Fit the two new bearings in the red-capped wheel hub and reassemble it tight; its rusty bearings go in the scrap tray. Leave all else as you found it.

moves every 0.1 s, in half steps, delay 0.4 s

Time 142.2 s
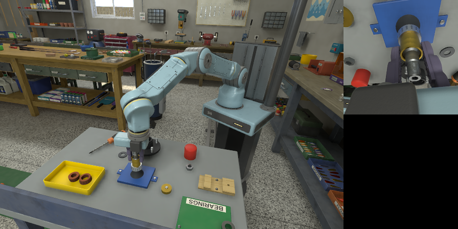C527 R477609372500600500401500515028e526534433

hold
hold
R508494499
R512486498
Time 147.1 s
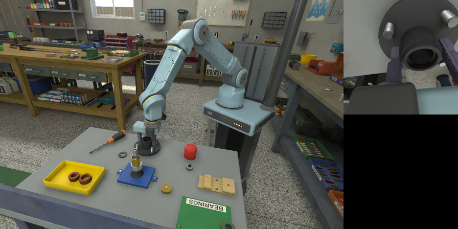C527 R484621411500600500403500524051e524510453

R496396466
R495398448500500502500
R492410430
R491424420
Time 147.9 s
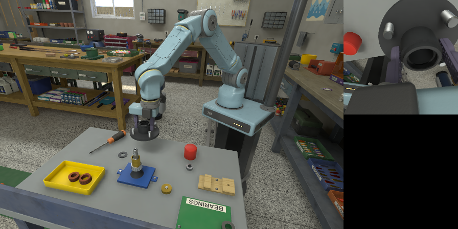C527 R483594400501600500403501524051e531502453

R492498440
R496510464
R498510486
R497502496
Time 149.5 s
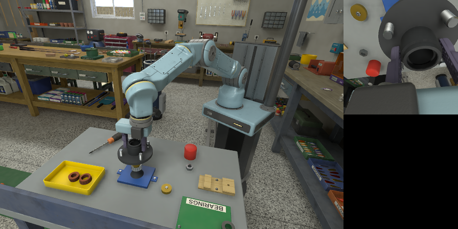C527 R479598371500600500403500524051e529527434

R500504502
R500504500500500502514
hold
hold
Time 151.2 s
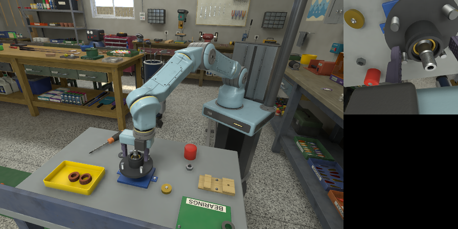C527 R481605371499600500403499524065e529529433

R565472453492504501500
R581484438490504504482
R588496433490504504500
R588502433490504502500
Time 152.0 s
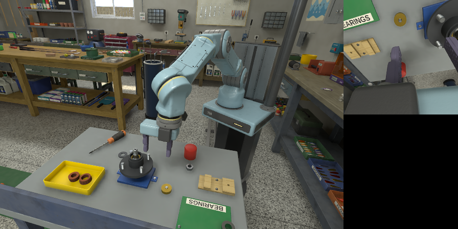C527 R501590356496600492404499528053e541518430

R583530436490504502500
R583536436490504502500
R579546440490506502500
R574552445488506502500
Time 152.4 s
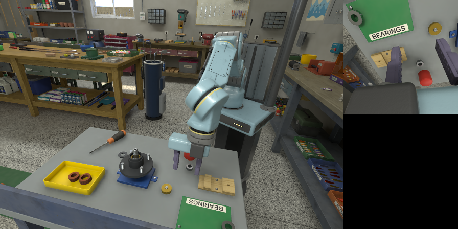C527 R521593341494599485405499532047e551519423

R561564453490504502500
R545568464492504501500
R523556480494502501500
R509536494494502501500
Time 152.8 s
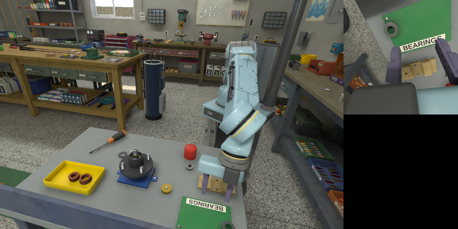C527 R538602328491597478406500535047e561526416

R500516500
R500504500
hold
hold
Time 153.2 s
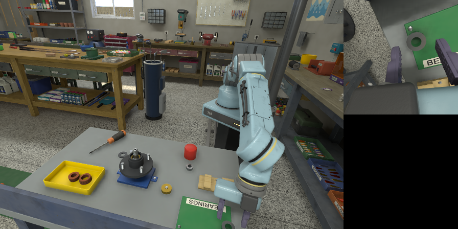C527 R547615321490596473407501537047e567535410

R498510502500498502500
R499522504
R498528502
R498526502
R492518503
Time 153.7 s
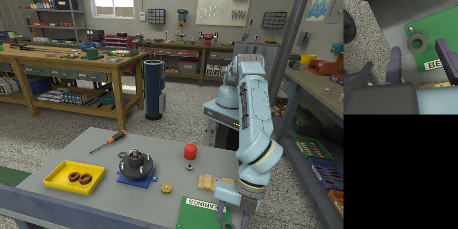C527 R547616321490595472408501538047e567535410

R488508504
R492502503
hold
hold
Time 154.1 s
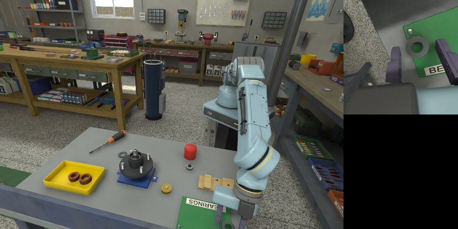C527 R547622322489595472407500537047e567538409

R500500500502500502460
R500500500502500502460
R502500500500500500460
R500500500500500500467
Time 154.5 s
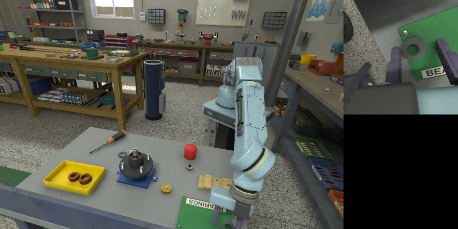C527 R545623323489595472407500537047e566538409

R500500500500500500500
hold
hold
hold
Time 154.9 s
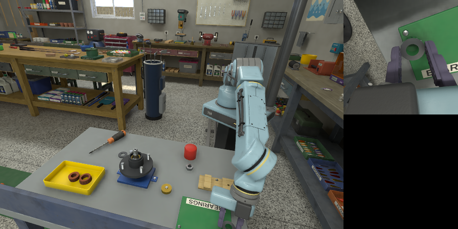C527 R545623323488596473407499537033e566538409

R498484500
R496462503
R484434513
R469418523
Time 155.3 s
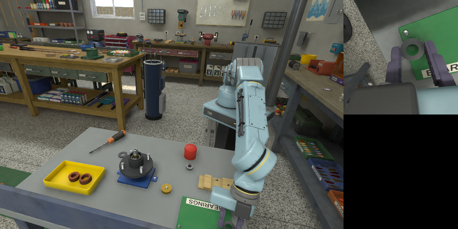C527 R545623323488596473407499537032e566538409

R449418537
R435428545
R426440553
R424448555
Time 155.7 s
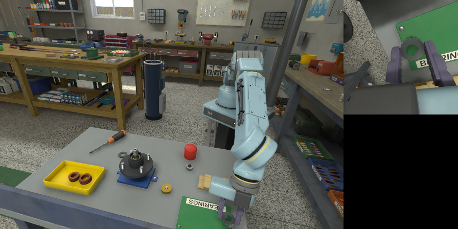C527 R543613324488596473407499537032e566533411

R420456558
R416464558
R413470561
R415474561
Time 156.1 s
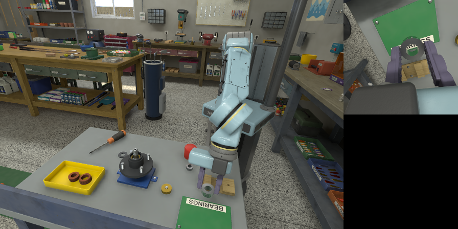C527 R528597335489596473407499537032e558519420

R415478561
R411484563
R409490562
R413496561
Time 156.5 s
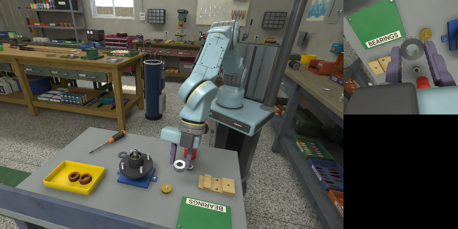C527 R510590348489596473407500537032e548511430

R418508558
R429516550
R455520532
R476522516
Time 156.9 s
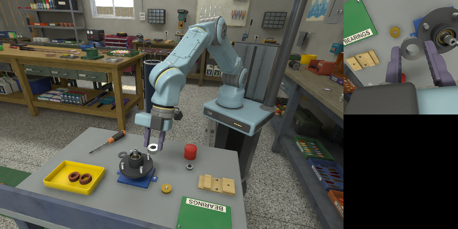C527 R490587361489596473407500537032e538509439

hold
R498504500
hold
hold
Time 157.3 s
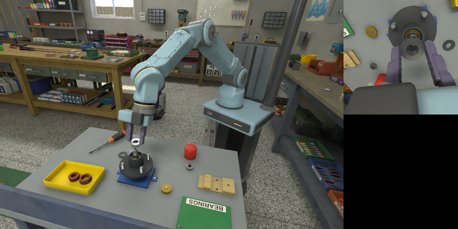C527 R477590370489596473407500537032e529511446

R500512500
R500528500
R500542500
R500548502
R502540500
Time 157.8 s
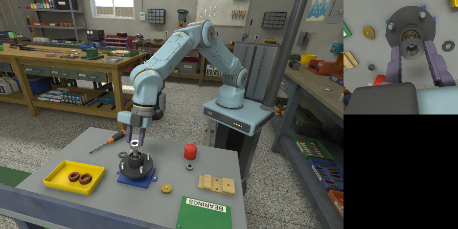C527 R476591371489596473407500537032e528512446

R500526500
R500514500
R500508500500500500514
hold
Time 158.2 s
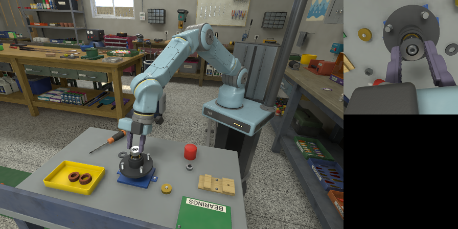C527 R477599371489596473407500537032e527515444

hold
hold
hold
hold
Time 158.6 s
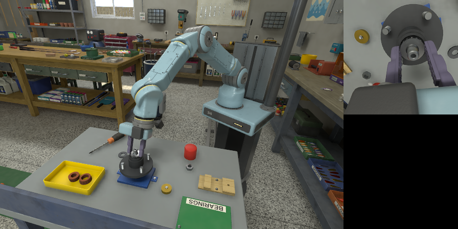C527 R477602371488595473407499537033e526516444

R506492497
R511482494
R510464496
R502452502
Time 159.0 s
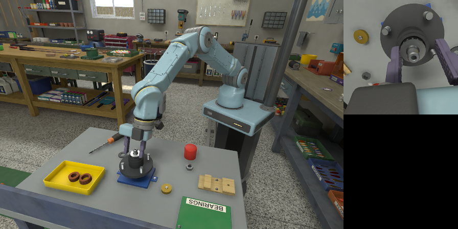C527 R477603371489596473407500537046e526517444

R490456516504498499500
R479472534508496499500
R462496555512494496500
R453516573515494495504
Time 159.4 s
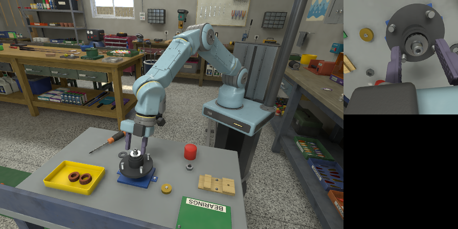C527 R478598370489596473407500537046e528514444

R450540577517494495500
R455554572515492493500
R460566563515492493500
R464574553515492495500
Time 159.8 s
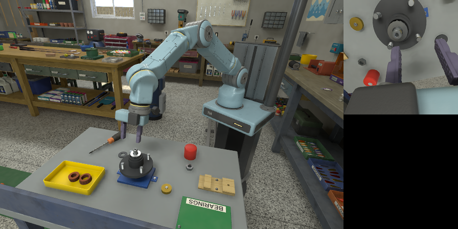C527 R472593379491597479406499534047e527512448

R476578536515494495500
R486572523513496496500
R494552511510496496500
R497534505506496499500
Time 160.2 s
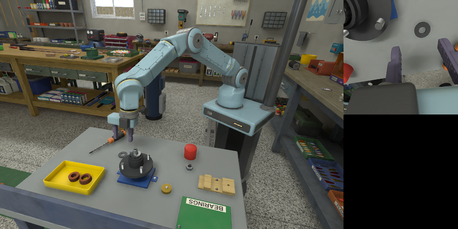C527 R463606395496599491404499528050e519519451

R498514500502498500500
hold
hold
hold
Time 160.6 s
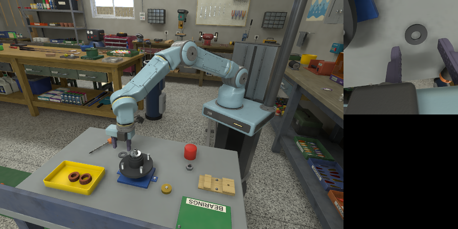C527 R460620399500600499403500525050e514530449

R500512500
R500524502
R500530502
R498528500
R494518501
